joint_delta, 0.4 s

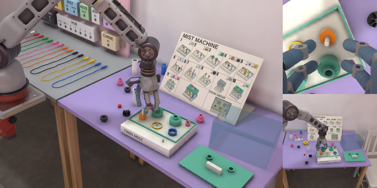R joints 58 40 94 -2 46 -124, 617 -512 856, -2 -1 -100, 37 93 -2, 39, tips 19 -28 147, 18 27 147, -18 26 146, -18 -28 146. Torso joints 363. Base. Camera -266 -1258 1634, 64 56 -53, 67 -74 3

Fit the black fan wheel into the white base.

R487456546501508829506t500497500i500504500m500504501r500498500 B500500500
